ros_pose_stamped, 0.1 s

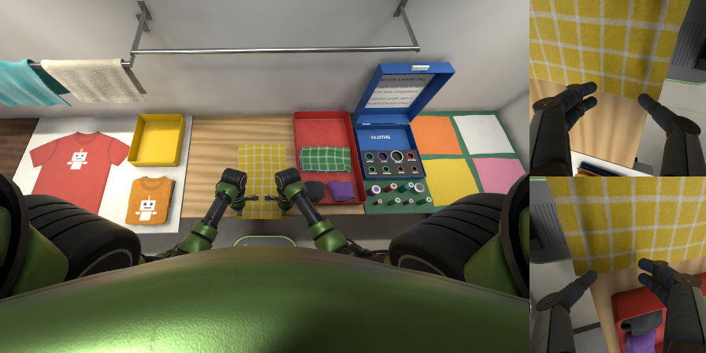R 334 -84 67, 21 0 -98, 98 1 21, 57, tips 0 -38 146, 12 36 147, -12 36 147. L 333 112 67, 21 0 -98, -98 0 -21, 57, tips 0 37 145, 12 -37 146, -12 -37 147. Base. Head 0 69. Camera 87 0 1016, 36 0 -93, 0 -100 0
right_pose: {position: {x: 0.3340, y: -0.0844, z: 0.0668}, orientation: {x: 0.700, y: 0.706, z: 0.075, w: 0.077}}
right_gripper: {position: 0.0570}
right_thumb: {thumb_x: 0.0000, thumb_y: -0.0377, thumb_z: 0.1459}
right_index: {index_x: 0.0115, index_y: 0.0364, index_z: 0.1466}
right_middle: {middle_x: -0.0115, middle_y: 0.0364, middle_z: 0.1466}
left_pose: {position: {x: 0.3330, y: 0.1119, z: 0.0670}, orientation: {x: -0.705, y: 0.701, z: -0.075, w: 0.078}}
left_gripper: {position: 0.0571}
left_thumb: {thumb_x: 0.0000, thumb_y: 0.0374, thumb_z: 0.1452}
left_index: {index_x: 0.0115, index_y: -0.0368, index_z: 0.1464}
left_middle: {middle_x: -0.0115, middle_y: -0.0368, middle_z: 0.1466}
base: {forward: 0.0000, left: 0.0000, turn_left: 0.000}
head: {pan: 0.001, tilt: 1.199}

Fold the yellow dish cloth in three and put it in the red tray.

right_pose: {position: {x: 0.3707, y: -0.0824, z: 0.0504}, orientation: {x: 0.704, y: 0.710, z: 0.022, w: 0.025}}
right_gripper: {position: 0.0575}
right_thumb: {thumb_x: 0.0000, thumb_y: -0.0381, thumb_z: 0.1459}
right_index: {index_x: 0.0115, index_y: 0.0370, index_z: 0.1466}
right_middle: {middle_x: -0.0115, middle_y: 0.0371, middle_z: 0.1466}
left_pose: {position: {x: 0.3716, y: 0.1121, z: 0.0500}, orientation: {x: -0.709, y: 0.705, z: -0.024, w: 0.027}}
left_gripper: {position: 0.0577}
left_thumb: {thumb_x: 0.0000, thumb_y: 0.0378, thumb_z: 0.1452}
left_index: {index_x: 0.0115, index_y: -0.0374, index_z: 0.1465}
left_middle: {middle_x: -0.0115, middle_y: -0.0374, middle_z: 0.1466}
base: {forward: 0.0000, left: -0.0001, turn_left: 0.000}
head: {pan: 0.002, tilt: 1.197}
